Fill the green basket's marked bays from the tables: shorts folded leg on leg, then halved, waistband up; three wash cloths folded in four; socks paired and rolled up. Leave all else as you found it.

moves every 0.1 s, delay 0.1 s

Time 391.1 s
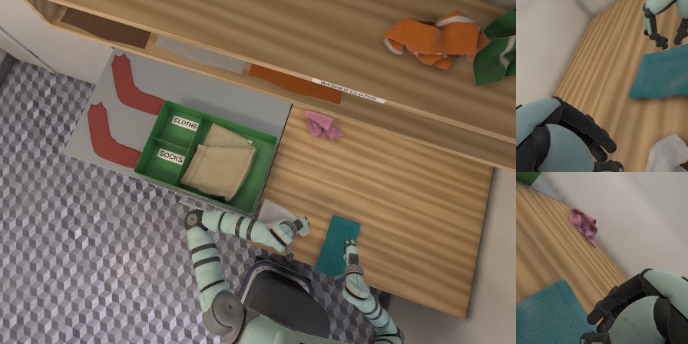C577 R582804243508595530520470593008t513529604i518550605m503550606e618805159 L533788263500600500416500447009t512471604i517450605m503450605e443761265

R494501493503513500500 L494498508e493504496
R494501493502512500500 L496498507e495504497
R496501495501507499500 L498499504
hold
R500499499
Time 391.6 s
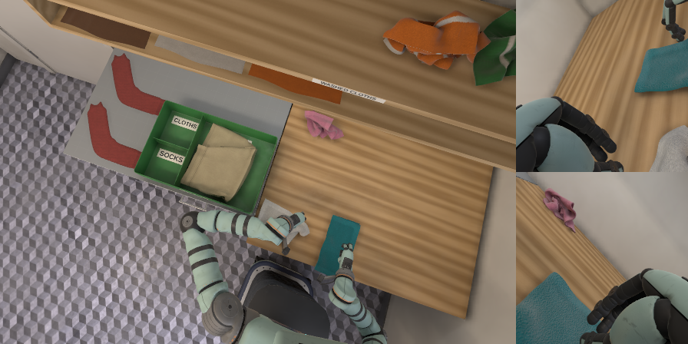C577 R579805240514594531538466586008t513529604i518550605m503550606e606812158 L531788267500600500415500448009t512471604i517450605m503450605e440762263

hold
hold
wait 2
R501499499 L501498499
hold
hold
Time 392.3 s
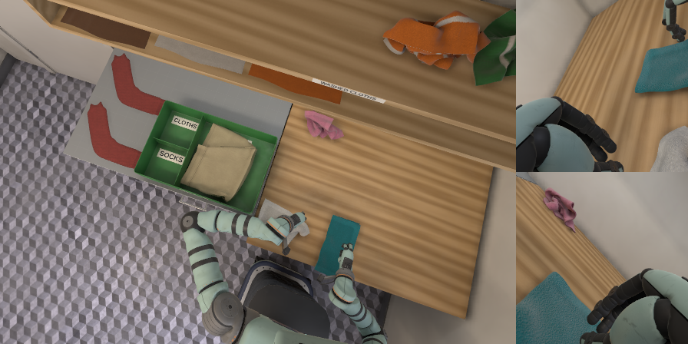C577 R580805240514594531537466586008t513529604i518550605m503550606e606812158 L531787267500600500415500448009t512471604i517450605m503450605e440762263

R500499499
hold
B497500500
B485500500
L500498497 B470500500
L498496493501501499500 B458500499
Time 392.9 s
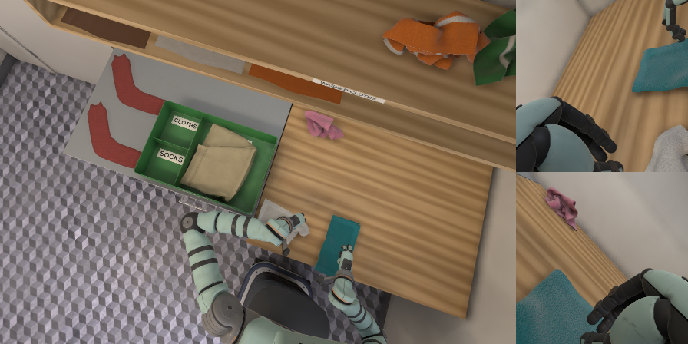C577 R578806237514594530537467587008t513529604i518550605m503550606e605812156 L530788265499600499415499448009t512471604i517450605m503450605e439762261

B452500499
B453500500
B461500500
B475500500
hold
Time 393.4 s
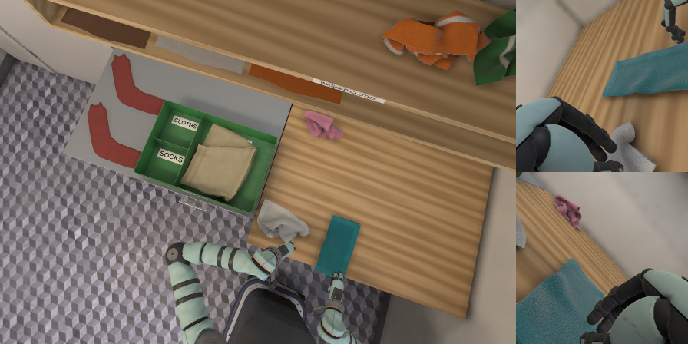C577 R568804213514594532537465586008t513529604i518550605m503550606e595812134 L520787240501600500414501449009t512471604i517450605m503450605e429762239

hold
hold
hold
hold
hold
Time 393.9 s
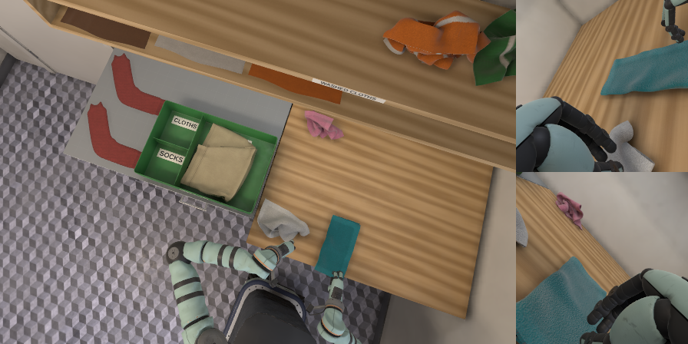C577 R569805214514594531537466586008t513529604i518550605m503550606e594812132 L520788241500600500414500449009t512471604i517450605m503450605e429762237

hold
hold
hold
hold
R499502497503500499500t500496500i500504500m500504500
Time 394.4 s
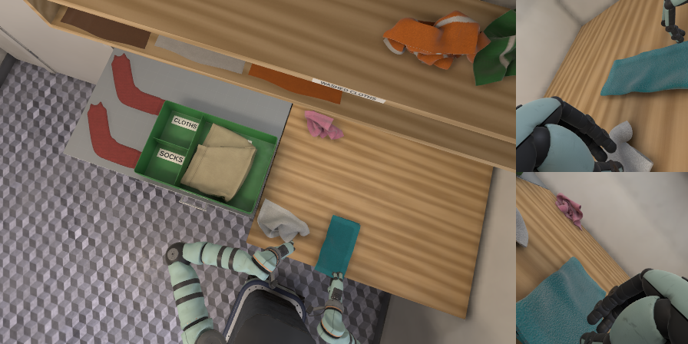C577 R568805214514594531537466586008t513529604i518550605m503550606e594812132 L520788241500600500414500449009t512471604i517450605m503450605e428762237

R498507497506500498500t500490500i500509500m500510500
R498509497507500497500t500487500i500513500m500513500
R498509497507500497500
R498510498507500497500
R498511498508500497500
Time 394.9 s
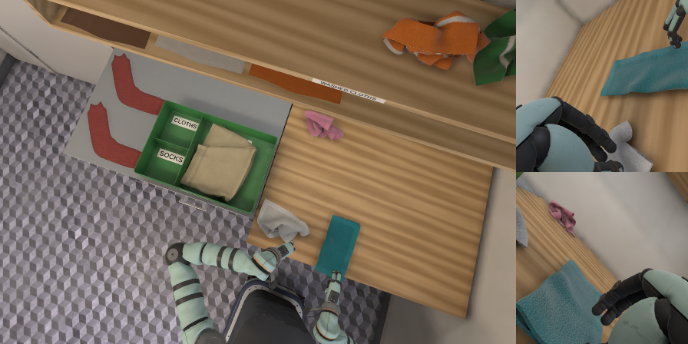C577 R567810213519589541536455582033t513517604i518563605m503563606e599810127 L520788241500600500414500449009t512471604i517450605m503450605e428762237

R498511498508500497500
R499511499507500497500t500499500
R499512500507500497500e508496497
R499514500506500498500e507496499
R500512502506500498500
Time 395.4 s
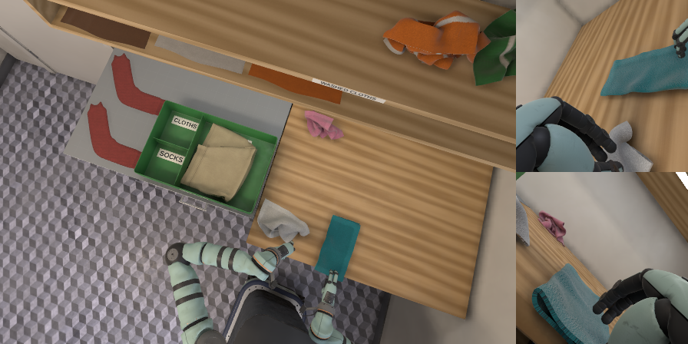C577 R567817213524581553533442574036t513515604i518564605m503564606e604808123 L520788241500600500414500449009t512471604i517450605m503450605e428762237

R501509502506500498500
R501505503504500498500
R501502504
R502501504
R503499505
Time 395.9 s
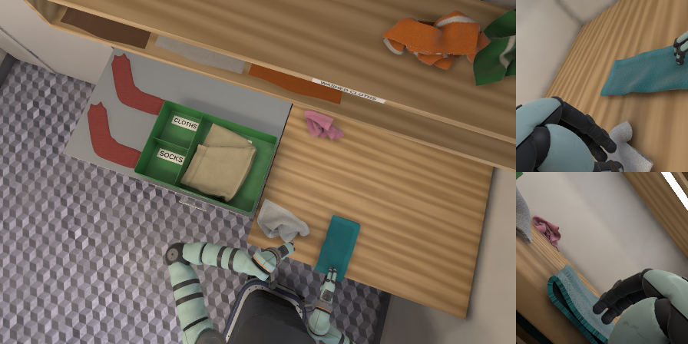C577 R568821215526576559531436570036t513515604i518564605m503564606e605807123 L520788241500600500414500449009t512471604i517450605m503450605e428762237

R503499506
R503499506
hold
hold
hold
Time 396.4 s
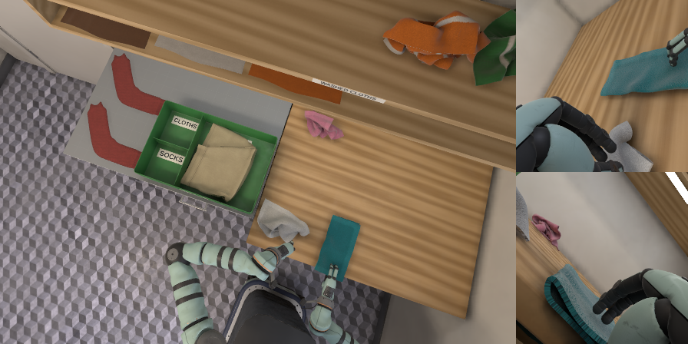C577 R569821218526577559531436570036t513515604i518564605m503564606e605807125 L520788241500600500414500449009t512471604i517450605m503450605e428762237

R500497499
R500495500
R500494501
R500494500
R501494500
R501494501
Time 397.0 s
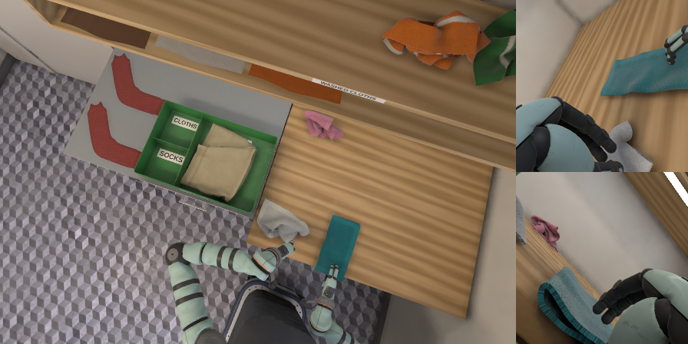C577 R569819219526577559531436570036t513515604i518564605m503564606e605807126 L520788241500600500414500449009t512471604i517450605m503450605e428762237

R501494501
R501495501
hold
hold
hold
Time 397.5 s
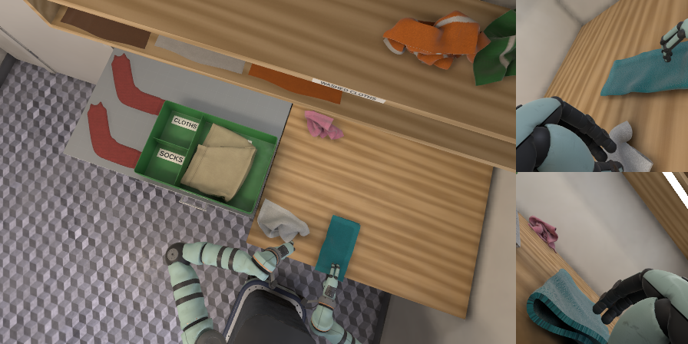C577 R570817219526577559531436570036t513515604i518564605m503564606e605807126 L520788241500600500414500449009t512471604i517450605m503450605e428762237

Rt500505500i500495500m500494500
hold
Rt500505500i500495500m500494500
Rt500499500i500495500m500494500
Rt500499500i500495500m500494500
Ri500495500m500494500
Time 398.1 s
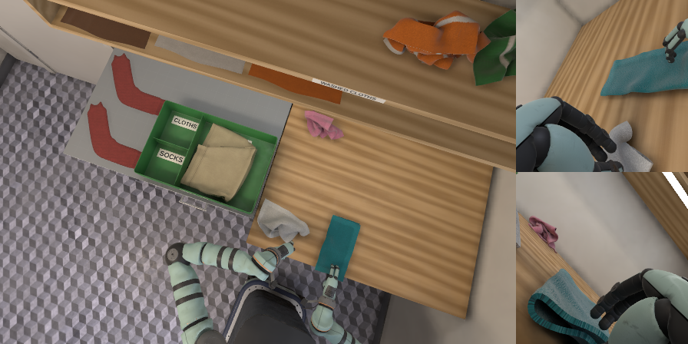C577 R569817219526577559531436570026t513517605i518557605m503555606e605807126 L520788241500600500414500449009t512471604i517450605m503450605e428762237

Ri500495500m500494499
Ri500495500m500495499
Ri500495500m500497500
Rt500505499i500498499
Rt501510498i499496498m500498499
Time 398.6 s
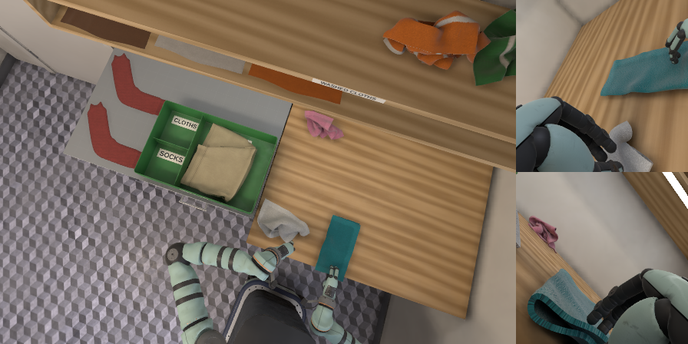C577 R569817219526577559531436570019t513517604i518549605m503548605e605807126 L520788241500600500414500449009t512471604i517450605m503450605e428762237

Rt501510499m500498499
R500498500i500498500
hold
Rt501509498i500498500m500498500
Rt501510498
Ri500498500m500498500
hold
Rt501510498i500499500m500499500
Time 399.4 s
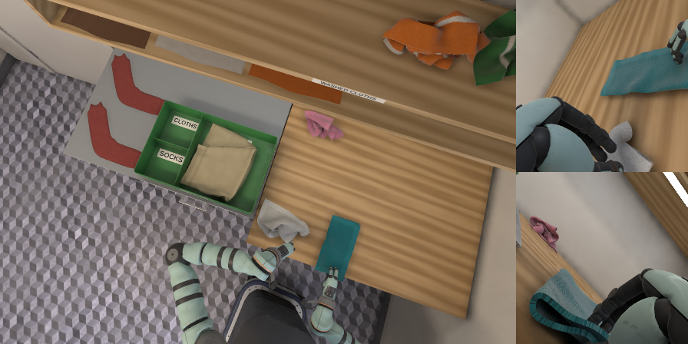C577 R569817219526577558531436570012t512519605i517544604m503544604e605807126 L520788241500600500414500449009t512471604i517450605m503450605e428762237

Rt501511499i500499500m500499500
Ri500499500m500499500
Rt501511498m500499500
Rt501512498i500498500m500498500
hold
Ri500498499m500498499
Rt501513497i500498499m500498499
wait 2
R501491502498500501500e503498506
R502484503496500502500
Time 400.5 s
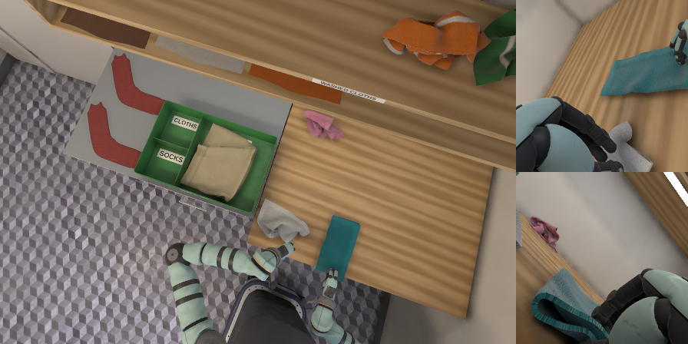C577 R569817219526577558531436570007t512520605i518541604m503540604e605807126 L520788241500600500414500449009t512471604i517450605m503450605e428762237

R502482503495500502500t501509498i500498500
R502482503494500503500t501509498m501498500
R502481504493500503500t501509498i499496499
R502481506492500503500t501508498i499497499
R504482509490500504500t501506499e490501521
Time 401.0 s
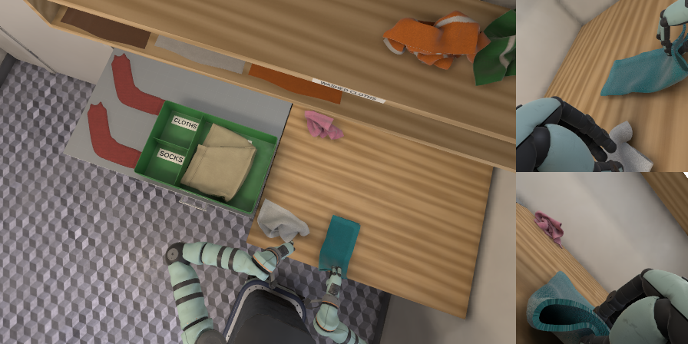C577 R570809221522584549534446577002t513526604i518542605m504541605e604807131 L520788241500600500414500449009t512471604i517450605m503450605e428762237

R506482511489501505500t500505499i500499500e489500524
R506483513489501505500t500505499m499499500
R506485514489500504500t500504499
R507487515489500504500i500499500
R507489516489500505500
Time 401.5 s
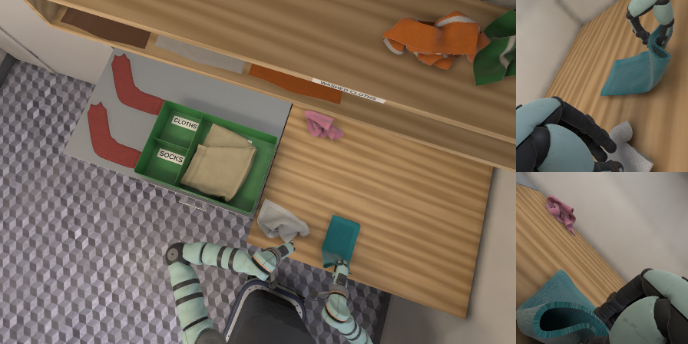C577 R573801228514594531538466586003t513525605i517542605m503541605e596808144 L520788241500600500414500449009t512471604i517450605m503450605e428762237

R507490516489500505500
R507491516490500505500e490490528
R507492517490500505500e498485528
R508494517489500504500e502482527
R508496517490500504500e502482524
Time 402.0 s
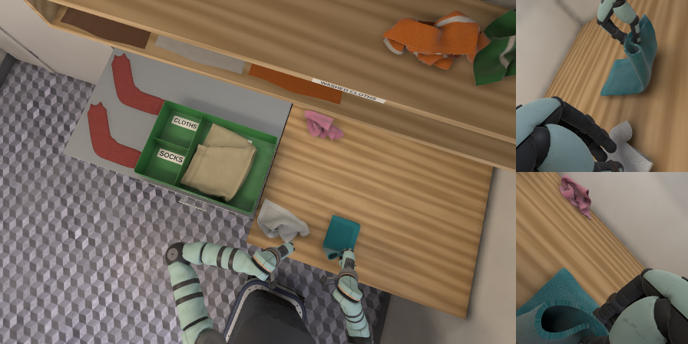C577 R577796237504599510540490591003t513525605i517542606m503541605e590803160 L520788241500600500414500449009t512471604i517450605m503450605e428762237

R507498516491500504500e505482521
R507500515491500504500t500503500e510481518
R508502515492501504500e508482516
R508504514492501504500e504484514
R507505513492500504500t500504499m501498500
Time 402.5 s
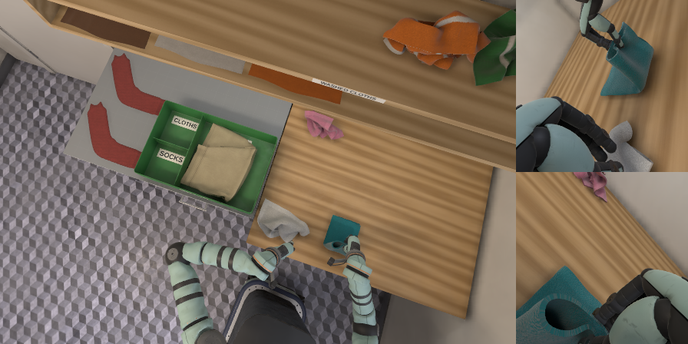C577 R581797246496599490540510591004t513525605i517542606m503541605e592793171 L520788241500600500414500449009t512471604i517450605m503450605e428762237

R506506513493500503500
R506507512494500503500
R503503506
R501499501
hold
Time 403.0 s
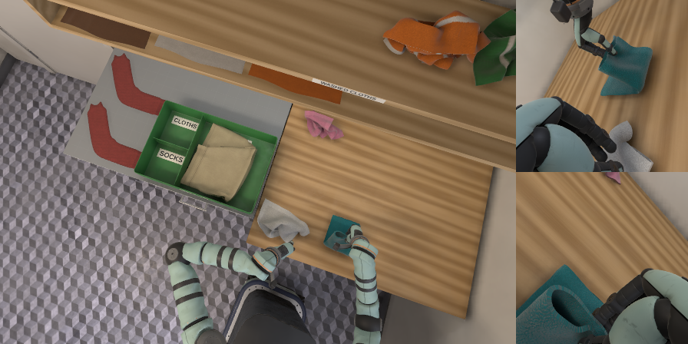C577 R584801252490597478539524589003t513525605i517542605m504540606e592787177 L520788241500600500414500449009t512471604i517450605m503450605e428762237

hold
hold
hold
hold
R502501503498500501500
R504504508496499502500
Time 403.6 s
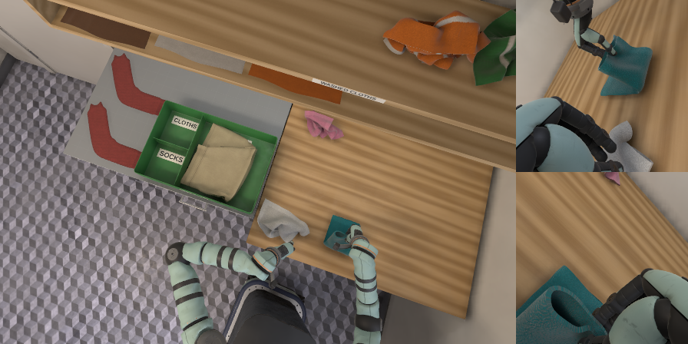C577 R584801253490597478539524589003t513525605i517542605m504540606e592787177 L520788241500600500414500449009t512471604i517450605m503450605e428762237

R505506510496499502500
R505507511496500502500
R505508511495500502500
R505508510495499502500
R505509510496499502500
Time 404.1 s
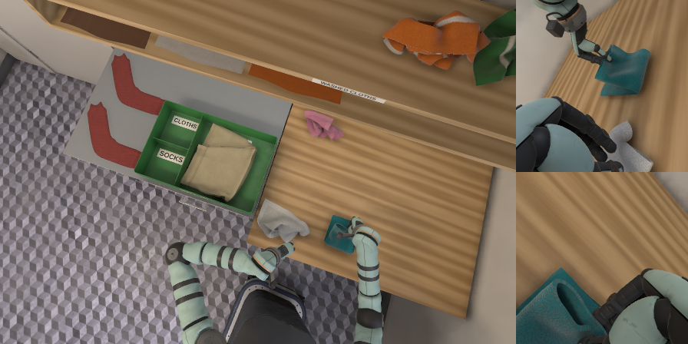C577 R586805258487594469538534586003t513525605i517542605m504540606e592780182 L520788241500600500414500449009t512471604i517450605m503450605e428762237

R504510510496499502500
R504510508496499502500
R503510507497499501500
R502510507497499501500
R503509505497499501500
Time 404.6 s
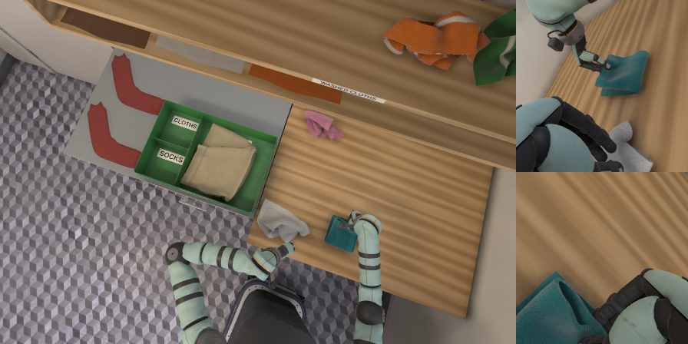C577 R588812265484590460534543584003t513525605i517542605m504540606e589772188 L520788241500600500414500449009t512471604i517450605m503450605e428762237

R502505501
hold
R500498498
hold
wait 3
R500497497
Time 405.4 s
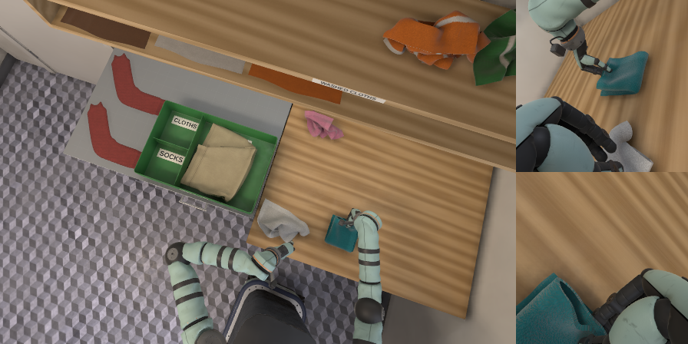C577 R589815266484589458533545583003t513525605i517542605m504540606e588768190 L520788241500600500414500449009t512471604i517450605m503450605e428762237

R500497496
hold
hold
hold
R500500500
R500502501
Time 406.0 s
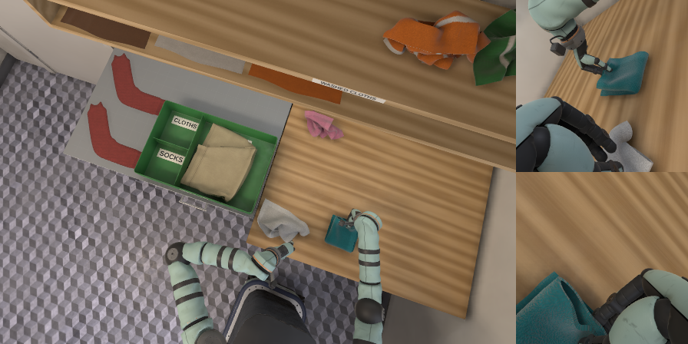C577 R589814266484589458533545583003t513525605i517542605m504540606e588768190 L520788241500600500414500449009t512471604i517450605m503450605e428762237

R500501500
hold
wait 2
Ri501500500m499500500
Rt500502499i501505501m499506500
Rt500499499i500513501m500510499
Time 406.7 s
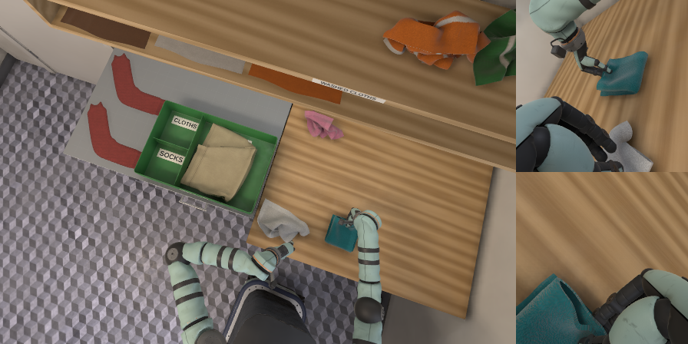C577 R589815267484589458533545583004t513525605i518542606m504540606e587767191 L520788241500600500414500449009t512471604i517450605m503450605e428762237

Ri500512500m500513499
Rt500498500m500510500
Ri500503499
hold
hold
